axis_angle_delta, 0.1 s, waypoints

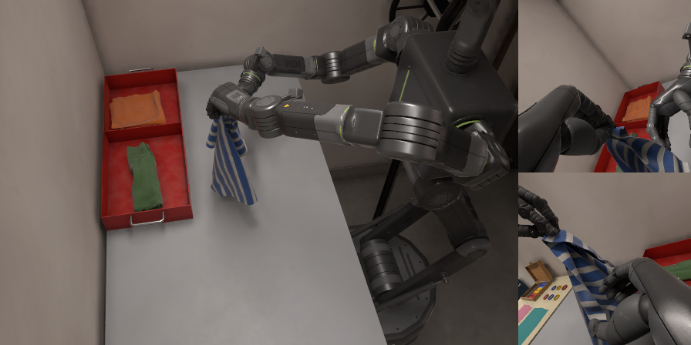R 491 -109 245, -11 95 -31, 99 15 8, 36, tips 15 21 124, 21 73 125, 4 73 125, -12 74 122, -27 75 110. L 534 -50 367, 23 -37 -90, -47 76 -44, 0, tips 15 -50 122, 23 -56 127, 3 -52 127, -13 -47 121, -28 -49 109. Base. Camera 585 825 1234, -9 -61 -79, -99 15 0

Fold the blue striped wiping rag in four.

right position: -0.3 2.6 -0.9; gripper: 3.7; thumb: 0.0 0.0 0.0; index: 0.0 0.0 0.0; ring: 0.0 0.0 0.0; little: 0.0 0.0 0.0
left position: 0.0 -0.1 0.1; thumb: 0.5 -3.3 -2.2; index: -0.5 2.9 -1.4; middle: 0.2 1.4 -0.9; little: 0.0 0.0 0.0
base: 0.0 0.0 0.0
